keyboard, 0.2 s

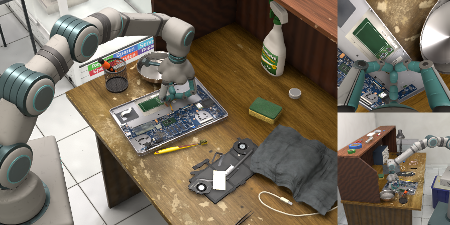R -19 1354 1398, -8 100 2, 65 4 76, 6, tips 0 -12 161, 12 7 161, -11 6 160. Camera 1361, -2 71 70, 100 3 0

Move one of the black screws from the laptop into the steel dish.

> x6 thumb 0 3 0 index -2 -2 0 middle 2 -1 0
